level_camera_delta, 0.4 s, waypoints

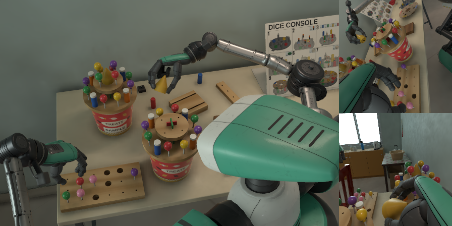R -31 884 940, -33 67 -66, -94 -28 18, 34, tips 15 21 124, 24 70 125, 6 71 125, -10 43 56, -22 42 51. L -267 880 590, 0 100 0, -75 0 -66, 32, tips 15 -23 124, 24 -71 125, 6 -71 125, -10 -40 66, -22 -39 59. Base. Camera 1126, 0 73 68, 100 0 0

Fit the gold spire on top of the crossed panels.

R504482485514512490485t502522494i498490498m500488496r500500500l500500500 L500500500500500500499t500500500i500501500m500500500r500500500l500500500
